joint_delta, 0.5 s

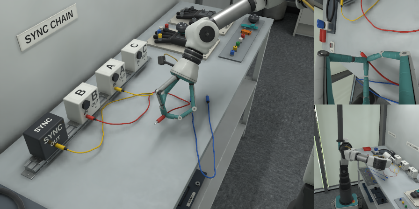R joints 102 55 -117 113 -65 36 -36, 472 -17 51, 8 64 -76, -23 -73 -64, 1, tips 0 -5 165, 8 3 168, -8 3 168. Torso joints 315. Base. Camera 90 590 714, 42 -64 -64, -83 -55 0

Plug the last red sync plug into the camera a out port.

R553540436504389392762499t500503499i492497495m508497495 T501 B500500500
